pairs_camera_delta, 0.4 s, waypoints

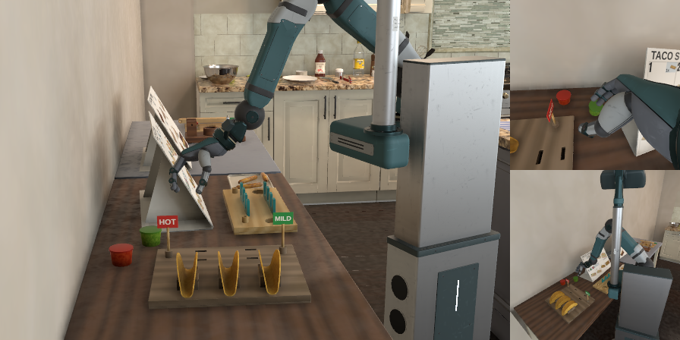R -166 42 1602, -21 94 -26, -91 -10 40, 52, tips 16 13 124, 22 81 125, 4 80 125. Base. Camera 597, -1 -97 -25

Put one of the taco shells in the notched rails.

position x=+0 y=+0 z=-1 rotation rx=+0.1 ry=+0.0 rz=+0.0 grip=-1 thumb thumb_x=+0 thumb_y=+0 thumb_z=+0 index index_x=+0 index_y=+0 index_z=+0 middle middle_x=+0 middle_y=+0 middle_z=+0 | base forward=+54 left=+2 turn_left=+5.3
